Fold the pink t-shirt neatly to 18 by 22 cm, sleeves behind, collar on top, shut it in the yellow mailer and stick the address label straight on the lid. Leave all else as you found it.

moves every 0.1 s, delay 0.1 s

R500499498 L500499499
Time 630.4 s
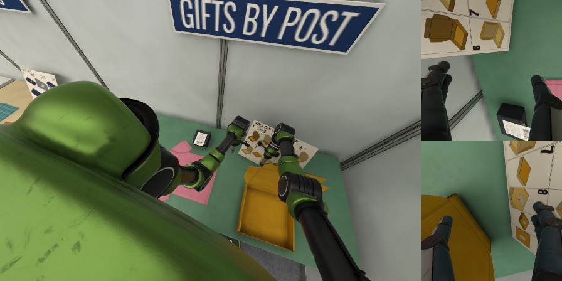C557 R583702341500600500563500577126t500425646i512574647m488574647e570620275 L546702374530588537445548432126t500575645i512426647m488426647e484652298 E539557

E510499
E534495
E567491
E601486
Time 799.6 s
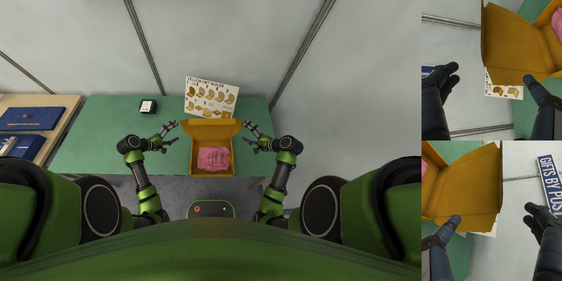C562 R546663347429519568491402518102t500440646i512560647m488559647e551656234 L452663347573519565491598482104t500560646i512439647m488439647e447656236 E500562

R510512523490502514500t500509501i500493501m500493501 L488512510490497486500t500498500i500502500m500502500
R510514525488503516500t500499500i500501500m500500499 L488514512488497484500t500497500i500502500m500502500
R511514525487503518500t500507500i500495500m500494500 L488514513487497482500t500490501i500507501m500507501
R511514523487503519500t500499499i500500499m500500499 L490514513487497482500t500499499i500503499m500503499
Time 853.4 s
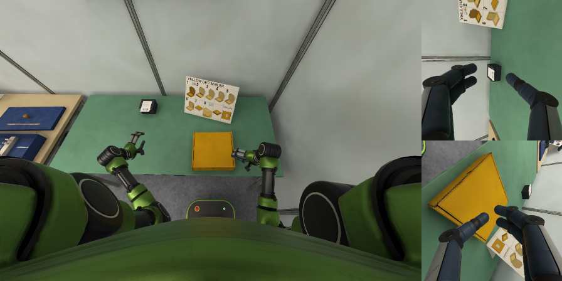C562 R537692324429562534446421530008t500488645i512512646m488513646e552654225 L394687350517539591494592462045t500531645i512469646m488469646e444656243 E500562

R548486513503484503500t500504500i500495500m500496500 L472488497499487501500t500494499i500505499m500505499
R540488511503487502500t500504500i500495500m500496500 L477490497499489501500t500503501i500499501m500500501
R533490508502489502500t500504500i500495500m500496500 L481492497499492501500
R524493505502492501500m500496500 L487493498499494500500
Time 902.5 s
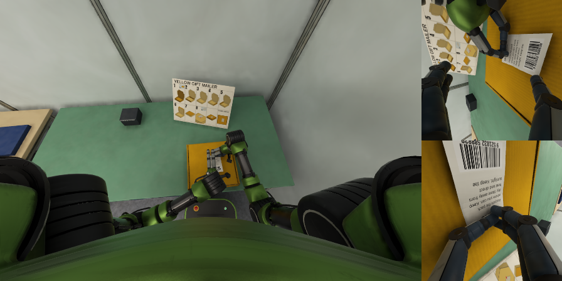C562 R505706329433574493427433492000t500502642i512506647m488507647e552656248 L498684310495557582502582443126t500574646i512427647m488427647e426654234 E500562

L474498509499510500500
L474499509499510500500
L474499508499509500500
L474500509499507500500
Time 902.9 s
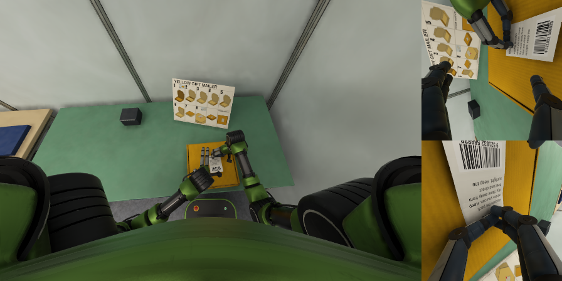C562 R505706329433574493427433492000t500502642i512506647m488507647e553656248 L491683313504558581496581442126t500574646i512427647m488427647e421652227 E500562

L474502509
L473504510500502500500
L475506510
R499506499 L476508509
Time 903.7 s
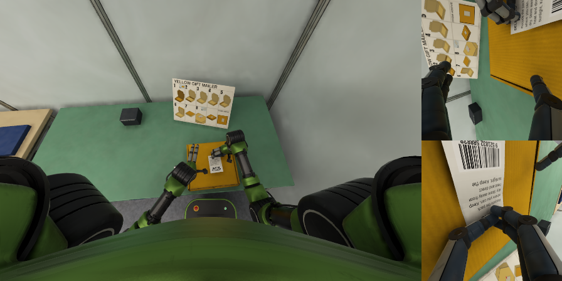C562 R505705329433574493426433492000t500502642i512506647m488507647e553656248 L477686318510559580493581442126t500574646i512427647m488427647e423649214 E500562

R499503499 L497512501
L498510501
R499502499 L499508501
L499505500
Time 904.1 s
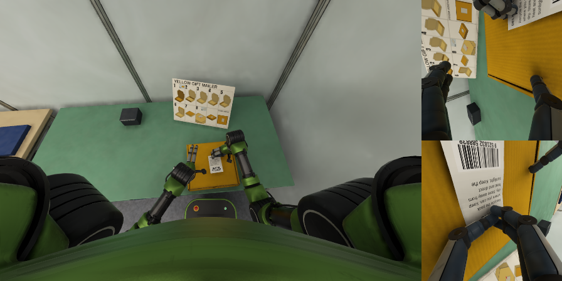C562 R505705328433574493426433492000t500502642i512506647m488506647e553656248 L475690318510559580493581442126t500574646i512427647m488427647e423649213 E500562

hold
Lt500502499
hold
Lt500504498
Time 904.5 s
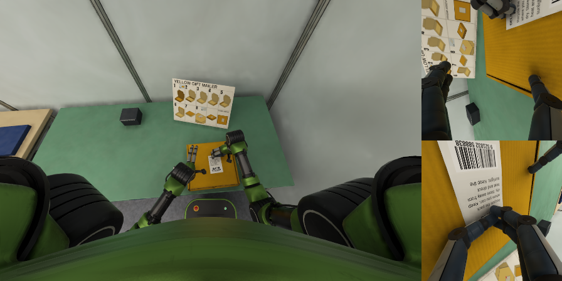C562 R505705329433574493426433492000t500501642i512505647m488506646e553656248 L475690318510560580493580441126t500571647i512427647m488427647e423649213 E500562

hold
Lt500505498
hold
R500503498 Lt500506498
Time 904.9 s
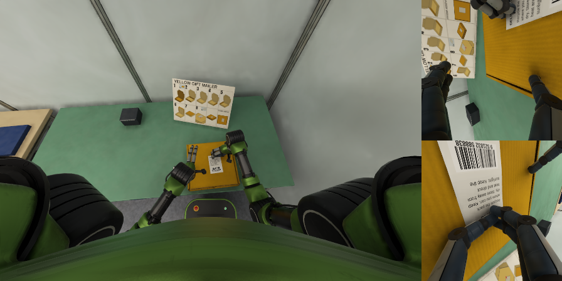C562 R505705328433574493426433492000t500501642i512505647m488506646e553656248 L475690318510560580493580441126t500572646i512427647m488427647e423649213 E500562

R500503497
R500502494 L500504501t500506498
R501502491 Lt500507497
R501503488
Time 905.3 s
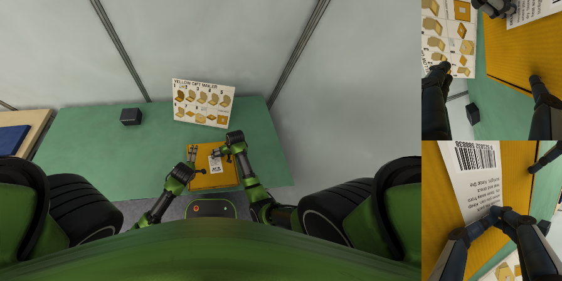C562 R505705328433574493426433492000t500501642i512505647m488506646e553656248 L475690318510560580493580441126t500572646i512427647m488427647e423649213 E500562

R501503486
R501503484 Lt500508497
R502502483
R502502483
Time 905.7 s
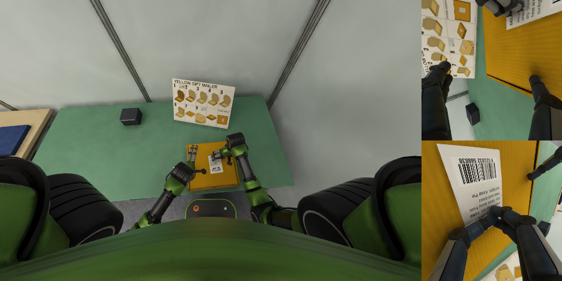C562 R505705324433574494426433492000t500501642i512505647m488506646e554656245 L475690318510560580493580441126t500572646i512427647m488427647e423649213 E500562

R502502483 Lt500508496
R502502483 Lt500509496
R502502483
R502503482 Lt500509496
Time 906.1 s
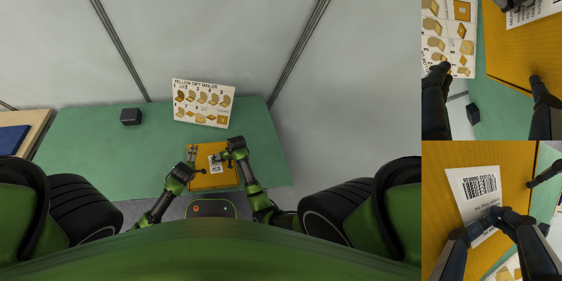C562 R506705320433574494426433492000t500501643i512505647m488506646e555656240 L475690318510560580493580441126t500573646i512427647m488427647e423649213 E500562

R502503483 Lt500509495
R502502483500499500500t500498501i500496498m500497499
R502502483t500499501i500494498m500495499 Lt500510495
R501502483t500498501i500496498m500497499
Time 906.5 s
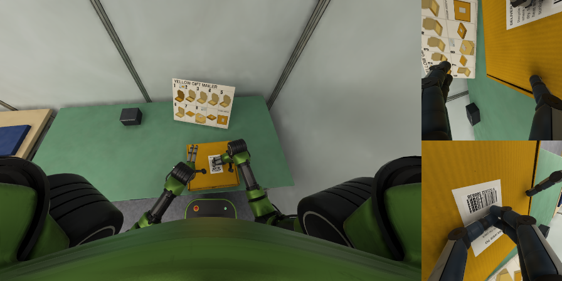C562 R506705315433574494426433492000t500501642i512505647m488506647e556656236 L475690318510560580493580441126t500573646i512427647m488427647e424649213 E500562

R501502484
R501502485
R502502487t500499501i500495498m500496498
R501502490t500500501i500494498m500495498
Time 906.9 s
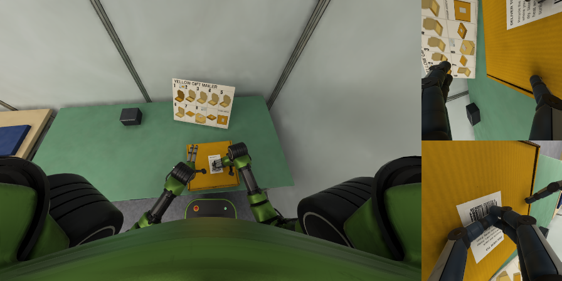C562 R507705310433574493426433491000t500501642i512505647m488506647e558655231 L475690319510560580493580441126t500573645i512427647m488427647e423649213 E500562

R501502493i500494497 Lt500510496
Rt500499501i500495498
Rt500497501i500496498m500497499
Lt500511495
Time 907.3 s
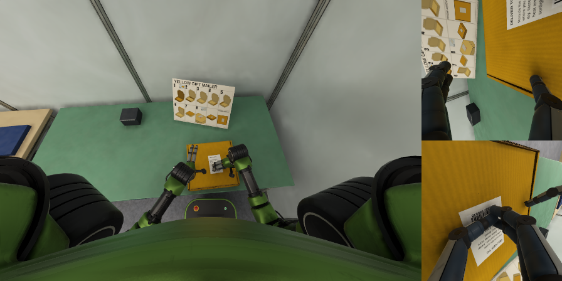C562 R507705309433574493426433491000t500501643i512505647m488506647e559655229 L475690319510560580493580441126t500573646i512427647m488427647e423649213 E500562

Rt500498501
Rt500499501i500495498m500495498
hold
R500502498
R498502497m500496498
R496502495
R494503494 Lt500511494
R493503494
R492503494
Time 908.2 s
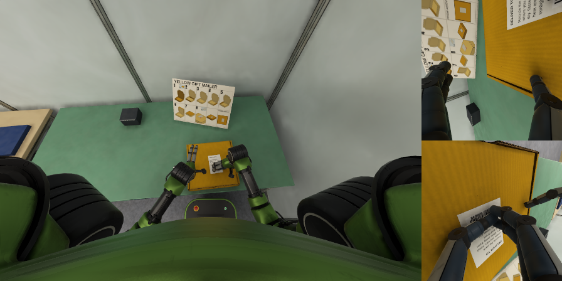C562 R506706308433574493426433491000t500501643i512505647m488506647e559655229 L475690319510559580492580441126t500574646i512427647m488427647e423649213 E500562

R493503494
R499503496t500500501i500493497m500495498
R506503498
R513503499
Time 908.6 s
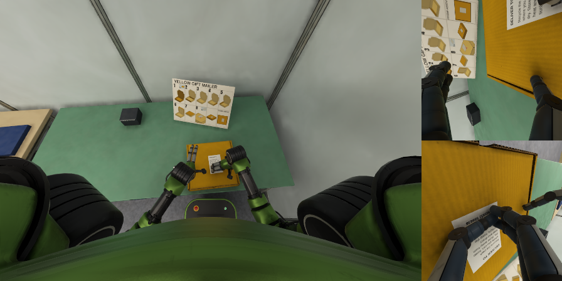C562 R504706307433574493426433491000t500501642i512505647m488506647e560655229 L475690319510559580492580441126t500574645i512427647m488427647e423649213 E500562

R517503500
R519502501m500495498
R519502502
R519502502 Lt500512495
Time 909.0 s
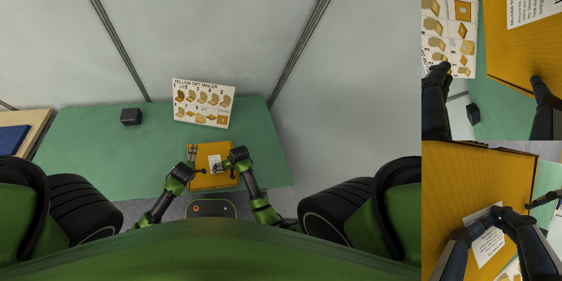C562 R509706307433574493427433491000t500502643i512506648m488506647e559655227 L476690319510559580493581441126t500574645i512427647m488427647e424649213 E500562

R519502502
R519502502
R519502503
R513502508
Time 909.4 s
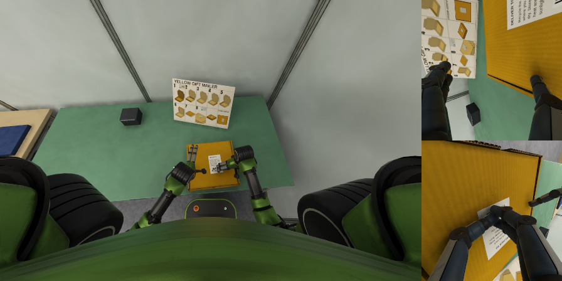C562 R514706308433574493427433491000t500502643i512506648m488506647e558655226 L476690319510559580493581441126t500574646i512427647m488427647e424649213 E500562

R507502513
R502502518
R498502520
R493503515
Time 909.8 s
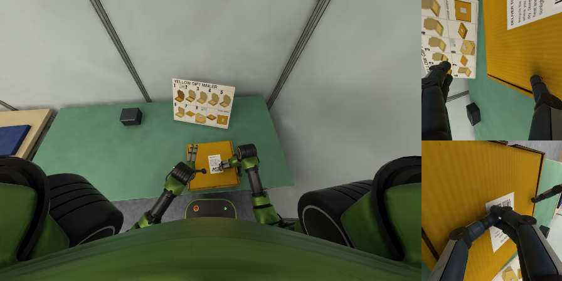C562 R517706311433574493426433491000t500502643i512506647m488506647e557655229 L475690319510559580493581441126t500574646i512427647m488427647e423649214 E500562

R488503508
R484503502
R482503499
R481503497
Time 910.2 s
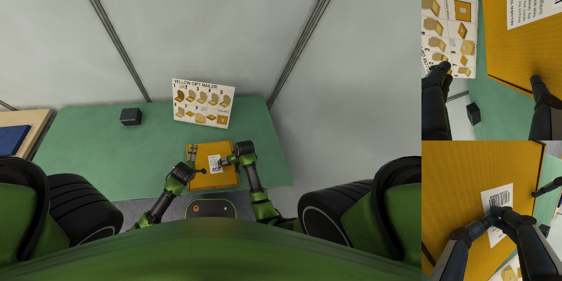C562 R514706314433574493426433491000t500502643i512505647m488506647e556656232 L475690319510559580492581441126t500574646i512427647m488427647e423649213 E500562

R480503497
R480503496
R480503496
R480503496
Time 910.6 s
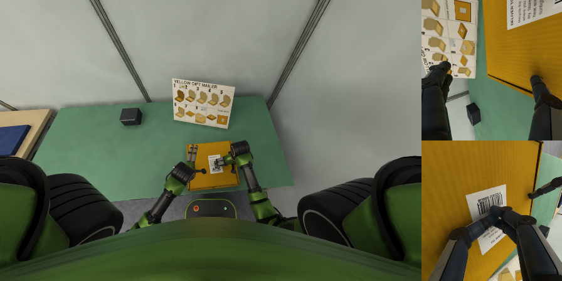C562 R509706314434574493426433491000t500502643i512505647m488506647e557656233 L475690319510559580492581441126t500574646i512427647m488427647e423649213 E500562

R481503498
R485503504 Lt500512494
R490503511
R493503517
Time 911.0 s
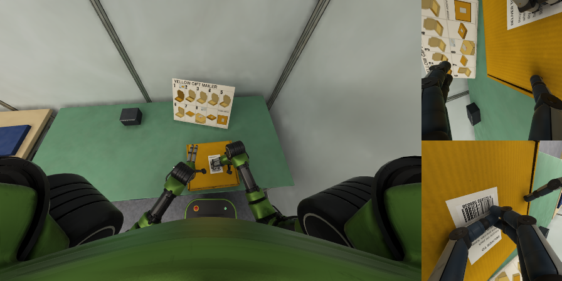C562 R504706313434574493426433491000t500502643i512505647m488506647e557656235 L475690319510559580492581441126t500574646i512427647m488427647e423649214 E500562

R495503519
R497503516
hold
hold
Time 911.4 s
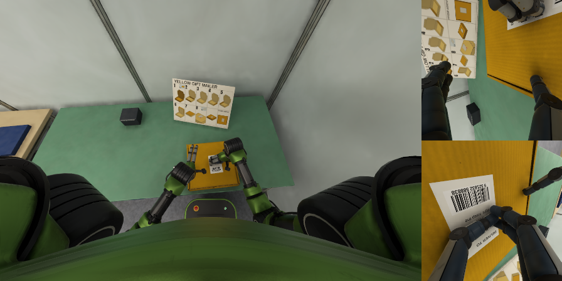C562 R502706318433574493426433491000t500502643i512506647m488506647e555656240 L476690319510559580493581441126t500574646i512427647m488427647e423649214 E500562

hold
hold
R505503502
R511503502
R516503503
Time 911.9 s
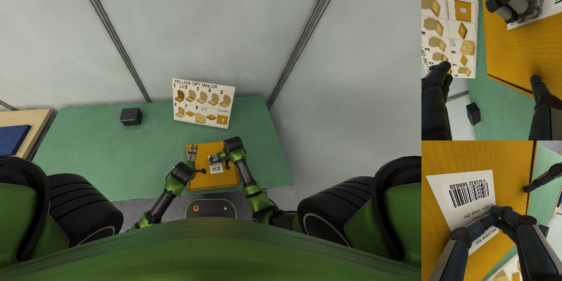C562 R502706319433574493426433491000t500502643i512506647m488506647e555656241 L476690319510559580493581441126t500574646i512427647m488427647e423649214 E500562

R518503502i500492497
R519503502 Lt500512493
R519503502
R520503502
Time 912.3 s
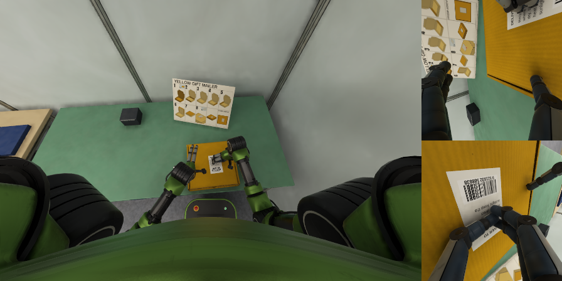C562 R507706320433574493427433491000t500503643i512506648m488507647e555656240 L476690319510559580493581441126t500574646i512427647m488427647e424649213 E500562

R520503502
R520503502
R518503503 Lt500512495
R513503507
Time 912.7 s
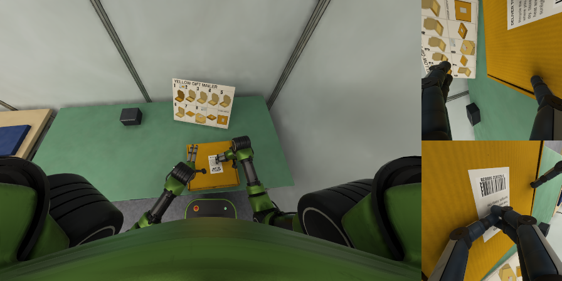C562 R512706320433574493427433491000t500503643i512507648m488507647e555656239 L476690319510559580493581441126t500574644i512427647m488427647e424649213 E500562

R507503513
R502503518
R498503520
R493503514
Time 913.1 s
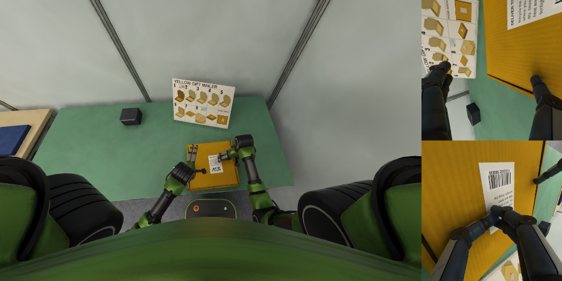C562 R515706324433574493427433491000t500503643i512506648m488507647e554656242 L476690319510559580493581442126t500574645i512427647m488427647e423649214 E500562

R488503508 Lt500512495
R485503502
R482504499
R481504497
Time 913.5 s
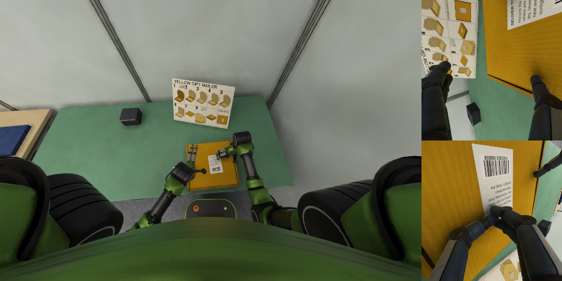C562 R513705327433574493426433491000t500502643i512505647m488507647e554656245 L475690319510559580492581441126t500574646i512427647m488427647e423649213 E500562

R480504496
R480504496
R480504496
R480504496
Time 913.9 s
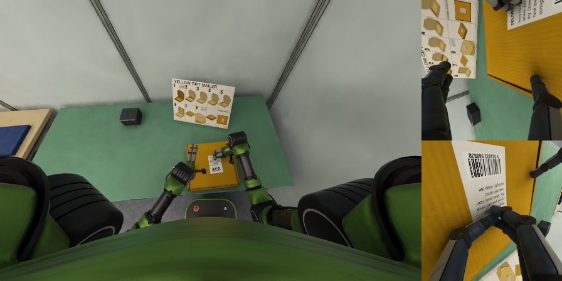C562 R507705326433574493426433491000t500502643i512505647m488506647e553656246 L475690319510559580492581441126t500574646i512427647m488427647e423649214 E500562

R481504496 Lt500512493
R485504497
hold
hold
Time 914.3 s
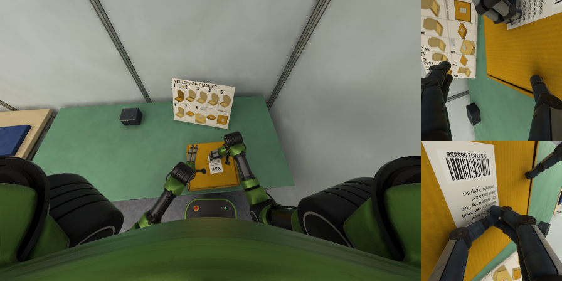C562 R502705326433574493426433491000t500502643i512505647m488506647e553656246 L475690319510559580492580441126t500574646i512427647m488427647e423649213 E500562

L499505499
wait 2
Lt500513494i500499500m500499500
R499503499 L499504499
R499501499 L499502499
R499499499 L499501499
R499496499 L499499499
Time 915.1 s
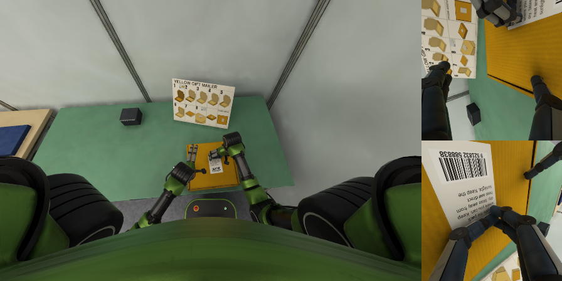C562 R501705325433574493426433491000t500502643i512505647m488506647e553656246 L475690319510559580493581441126t500575645i512426647m488426647e423649213 E500562

R500493499t500499501i500494498m500496499 L499497498
R502490499t500482507i500511504m500512504 L499494497
R503487499t500456509i500538506m500542506 L500492497
R505486499t500436504i500559501m500557502 L500490498t500503499
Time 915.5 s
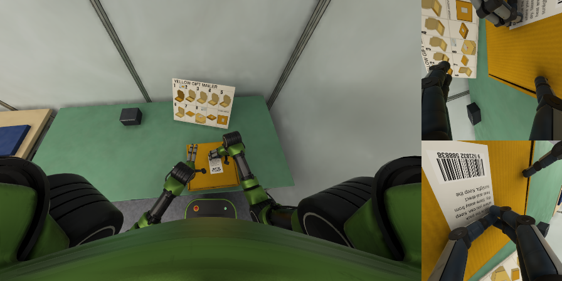C562 R501704325434574493426433491000t500498645i512505648m488507648e553656246 L475689318510559580493581441126t500582642i512426647m488426647e423649213 E500562

R507488499t500440499i500550498m500545498 L500489499t500494504
R509491499499502500500t500439493i500537493m500533493 L500490500500501500500t500490505
R510494498498504501500t500439486 L501490501t500491504
R513495498498506502500t500436479 L500490502499503500500
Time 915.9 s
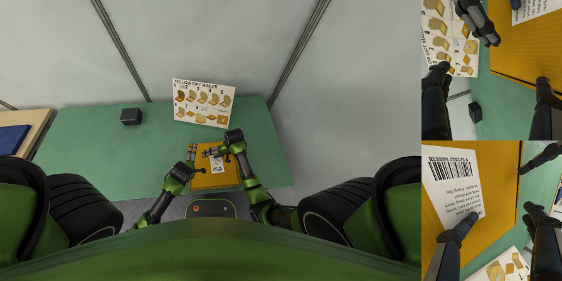C562 R503697326433574494427433491082t500465653i512564650m488564650e554656247 L475686319510559580493581442126t500581643i512426647m488426647e424649214 E500562

R516496498498507503500t500437473 L499490502499504500500t500498501
R520497498499508503500 L496491502499504500500
R522498498499508504500 L494491502500504501500
R525497498498508504500 L492491503499504501500
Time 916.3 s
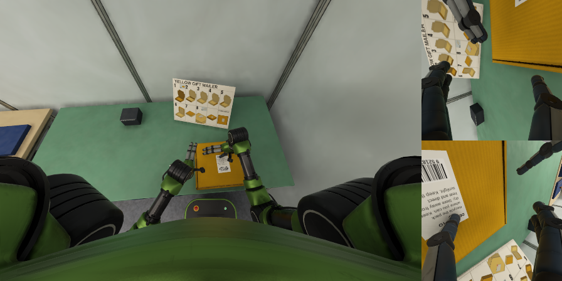C562 R506692326431573498428431495125t500432649i512574647m488573647e554656245 L475683319513559580491581441126t500576645i512426647m488426647e425649213 E500562

R527496498498508505500t500473481 L490491503499504501500
R529494498499508506500t500482486 L488491504499504500500
R530491498499508506500t500493494 L486491503500505500500
R531488498500508506500t500501501 L484492502500505500500
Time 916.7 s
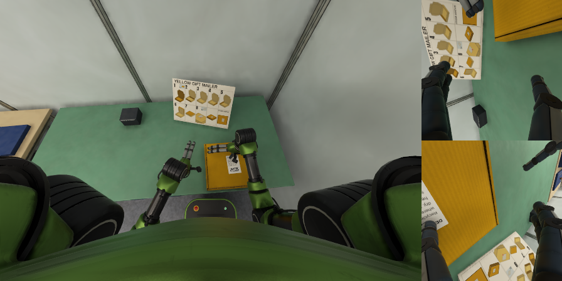C562 R513690325430571503429430502126t500402631i512574647m488574647e555656241 L471680319516560578488580441126t500575646i512426647m488426647e428649210 E500562

R532485498500508505500t500516512 L482492502500504500500
R534484499500508505500t500522515 L480492502499504500500
R537485499500508504500t500520512 L479492503499504500500
R539485499500508504500t500512506 L478492504499504501500
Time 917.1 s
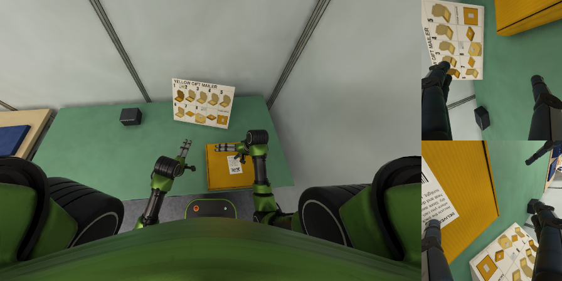C562 R522685325426567510434425508126t500412639i512574647m488574647e554656238 L466677320520560577485580441126t500575646i512426647m488426647e432648207 E500562

R539486499500507503500 L478493504500504501500
R538487499501507503500t500502501 L478494503500504501500
R534488499501506502500 L479495502
R529490499500505502500 L482496502500503500500
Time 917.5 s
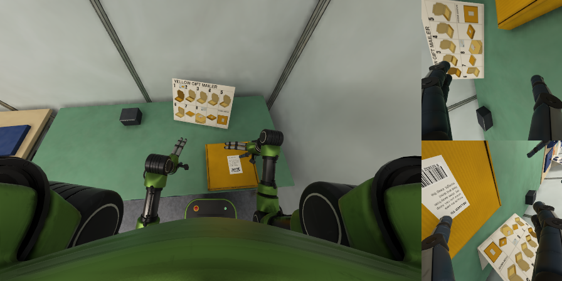C562 R534681325424564516438423513126t500424645i512574647m488574647e553656237 L459675321523561576482579442126t500575646i512426647m488426647e439649206 E500562

R524491499500504502500 L485497502
R518494499 L489498501499502500500
R513496499500502501500 L493498501
hold
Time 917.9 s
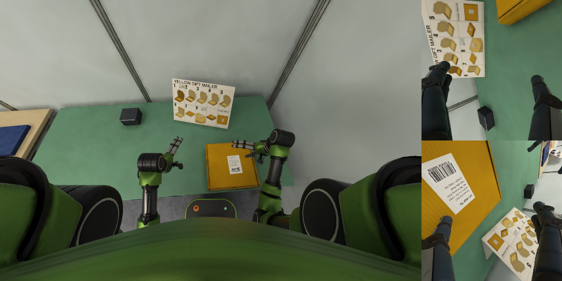C562 R542678325424562520440421515126t500425646i512574647m488574647e553656238 L454674322525561575480579442126t500575646i512426647m488426647e444649207 E500562

hold
hold
hold
L503500499
L507500500
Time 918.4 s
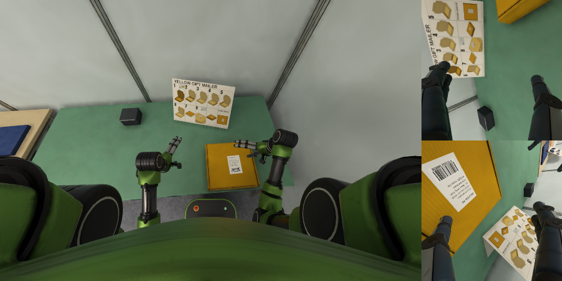C562 R544678325424561521441421516126t500425646i512574647m488574647e553656238 L453674322526562574480579442126t500575646i512426647m488426647e444650208 E500562

L514500501
L521500503
L530501504
L538502505
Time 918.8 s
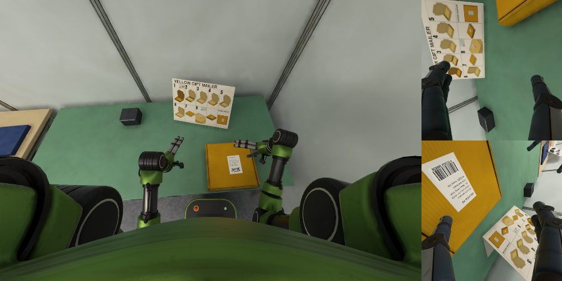C562 R544678325424562521441421516126t500425646i512574647m488574647e553656238 L457674323526562574480579441126t500575646i512426647m488426647e442650209 E500562

L544503505499500500500
L548503506
L549504506
L549505506499501500500
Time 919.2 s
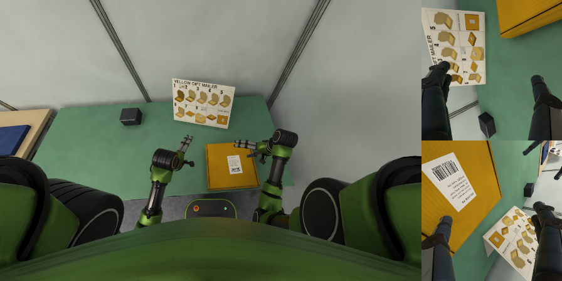C562 R544678325424562521441421516126t500425646i512574647m488574647e553656238 L469675325525562574480578441126t500575646i512426647m488426647e435651215 E500562

L547506505
L545507505499501500500
L543508504499500500500
L540508504
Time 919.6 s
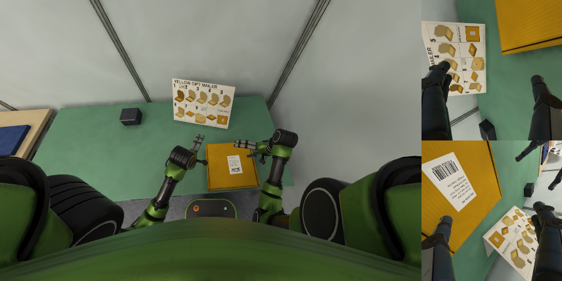C562 R544678325424562520441421516126t500425646i512574647m488574647e553656238 L484676326525563573479578440126t500575646i512426647m488426647e433654224 E500562

L538509503499500500500
L536509503
L535511502
L534513502
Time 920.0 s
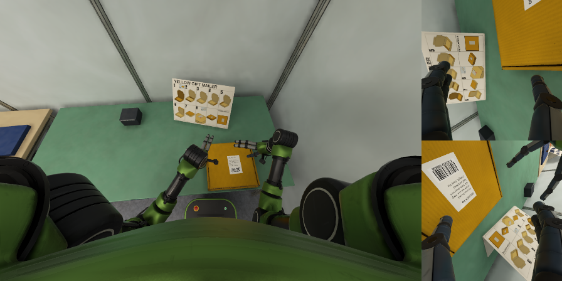C562 R544678325424562520441421516126t500425646i512574647m488574647e553656238 L496679328525564573479577440126t500575646i512426647m488426647e436655233 E500562

L531515502
L528516502
L521516501
L514516500
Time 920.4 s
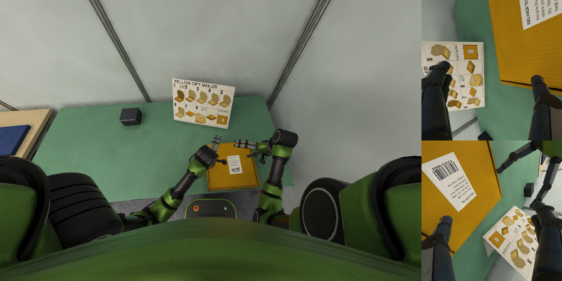C562 R544678325424562520441421516126t500425646i512574647m488574647e553656238 L506684329525564573479577439126t500575646i512426647m488426647e439656238 E500562

L507514499
L503513499
L502510499
L501509499
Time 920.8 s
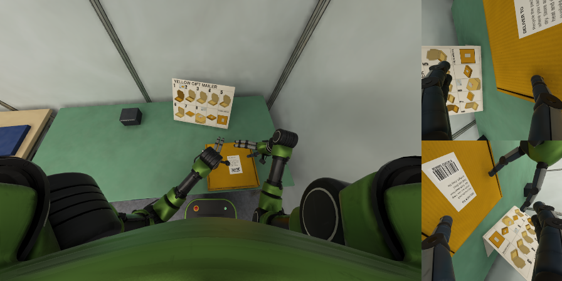C562 R544678325424561520441421516126t500425646i512574647m488574647e553656238 L510689329525564573479577439126t500575646i512426647m488426647e440656239 E500562

L500506499
hold
L500504500500500500500
Lt500502499
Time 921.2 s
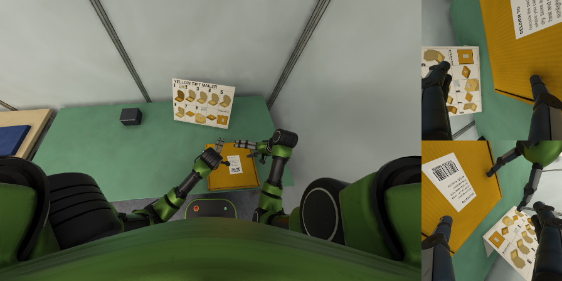C562 R544678325424562521441421516126t500425646i512574647m488574647e553656238 L510690329525565572479576439126t500574646i512426647m488426647e440656240 E500562

hold
hold
R500499500 L499503500t500504498
L497503500
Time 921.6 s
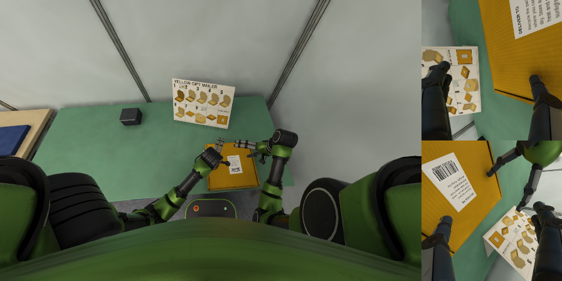C562 R544678325424562521441421516126t500425646i512574647m488574647e553656238 L510691329524565571478576438126t500573646i512426647m488426647e440656240 E500562

L494503501t500505498
L490503501t500505498
L485503502
L481503502t500506498
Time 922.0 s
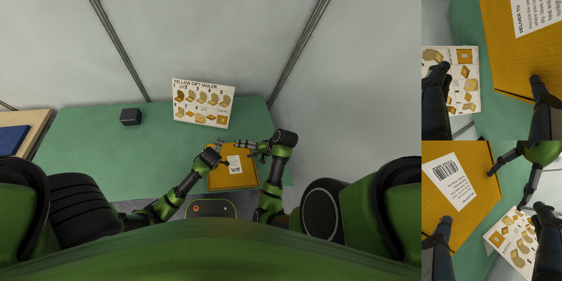C562 R544678325424561521441421516126t500425646i512574647m488574647e552656238 L509690329525565572479576438126t500573646i512426647m488426647e440656239 E500562

L478503502t500507497
L476503502
L475503502
L475503502t500508496
